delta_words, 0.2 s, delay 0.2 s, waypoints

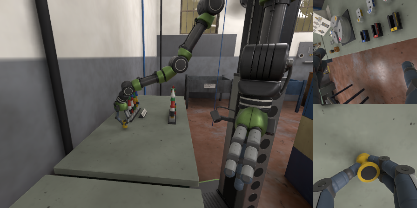R -210 418 947, 15 99 -3, 96 -15 -23, 10, tips 0 -14 144, 12 13 147, -12 13 147. L 155 220 241, -41 70 -59, 40 72 57, 126, tips 0 75 145, 12 -74 147, -12 -74 147. Base. Camera 462, 0 29 96, 100 0 0

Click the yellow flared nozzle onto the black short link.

R right 60 up 70 away 50 cw 7 close 10t500521489i500481491m500481491 L right 1 tipaway 0 B500501500
